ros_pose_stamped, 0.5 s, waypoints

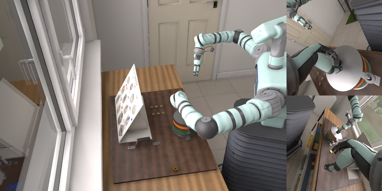R 429 -225 1015, 1 0 -100, 8 100 0, 48, tips 13 9 105, 20 69 106, 5 69 105. L 439 96 929, -1 -1 -100, 11 99 -1, 30, tips 13 -18 105, 20 -61 105, 6 -61 106. Base. Camera 280 1259 1954, 26 -75 -61, -95 -30 -4
right_pose: {position: {x: 0.4290, y: -0.2247, z: 1.0151}, orientation: {x: 0.042, y: 0.999, z: 0.001, w: 0.003}}
right_gripper: {position: 0.0475}
right_thumb: {thumb_x: 0.0129, thumb_y: 0.0093, thumb_z: 0.1047}
right_index: {index_x: 0.0203, index_y: 0.0693, index_z: 0.1056}
right_middle: {middle_x: 0.0054, middle_y: 0.0694, middle_z: 0.1055}
left_pose: {position: {x: 0.4393, y: 0.0962, z: 0.9291}, orientation: {x: -0.054, y: -0.998, z: 0.007, w: 0.004}}
left_gripper: {position: 0.0296}
left_thumb: {thumb_x: 0.0128, thumb_y: -0.0184, thumb_z: 0.1047}
left_index: {index_x: 0.0204, index_y: -0.0606, index_z: 0.1054}
left_middle: {middle_x: 0.0055, middle_y: -0.0605, middle_z: 0.1056}
base: {forward: 0.0000, left: 0.0000, turn_left: 0.000}

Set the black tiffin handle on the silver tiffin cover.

right_pose: {position: {x: 0.4291, y: -0.2248, z: 1.0150}, orientation: {x: 0.042, y: 0.999, z: 0.001, w: 0.003}}
right_gripper: {position: 0.0476}
right_thumb: {thumb_x: 0.0129, thumb_y: 0.0095, thumb_z: 0.1047}
right_middle: {middle_x: 0.0054, middle_y: 0.0698, middle_z: 0.1055}
left_pose: {position: {x: 0.4459, y: 0.1026, z: 0.9506}, orientation: {x: -0.041, y: -0.999, z: 0.007, w: 0.005}}
left_gripper: {position: 0.0344}
left_thumb: {thumb_x: 0.0128, thumb_y: -0.0154, thumb_z: 0.1047}
left_index: {index_x: 0.0204, index_y: -0.0636, index_z: 0.1054}
left_middle: {middle_x: 0.0055, middle_y: -0.0635, middle_z: 0.1056}
base: {forward: 0.0000, left: 0.0001, turn_left: 0.000}
